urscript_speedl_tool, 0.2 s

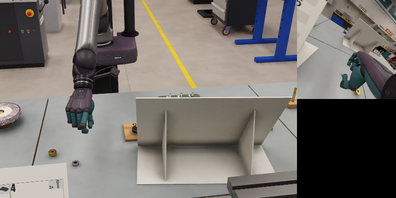R -188 600 919, 7 97 -24, -8 -23 -97, 18, tips 17 23 107, 17 70 107, 6 44 74, -10 40 66, -21 40 59. Base. Camera 699, 0 47 88, 100 0 0

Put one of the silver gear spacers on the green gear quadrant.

speedl(in_tool([-0.103, 0.070, 0.126, 0.46, -0.17, -0.07]), a=5)
rq_move(206)
set_thumb([0.000, 0.000, 0.000])
set_index([0.000, 0.000, 0.000])
set_middle([0.000, 0.000, 0.000])
set_ring([0.000, 0.000, 0.000])
set_little([0.000, 0.000, 0.000])
set_base([0.000, 0.000, 0.00])
